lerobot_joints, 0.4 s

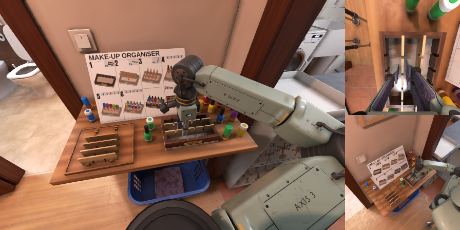R joints 71 101 -71 126 -71 99 -43, 587 -38 58, 1 -1 -100, 98 20 0, 16. Torso joints 543. Base. Camera 238 1 476, 72 1 -70, 1 -100 0
{"j1.pos": 70.8, "j2.pos": 101.1, "j3.pos": -71.3, "j4.pos": 126.1, "j5.pos": -70.5, "j6.pos": 98.5, "j7.pos": -43.3, "grip.pos": 13, "t1.pos": 542.8, "forward.pos": 0.0, "left.pos": 0.0, "turn_left.pos": 0.0}

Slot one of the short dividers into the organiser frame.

{"j1.pos": 66.4, "j2.pos": 106.5, "j3.pos": -65.3, "j4.pos": 122.4, "j5.pos": -63.1, "j6.pos": 101.2, "j7.pos": -39.6, "grip.pos": 13, "t1.pos": 542.8, "forward.pos": -0.1, "left.pos": 0.1, "turn_left.pos": 0.0}
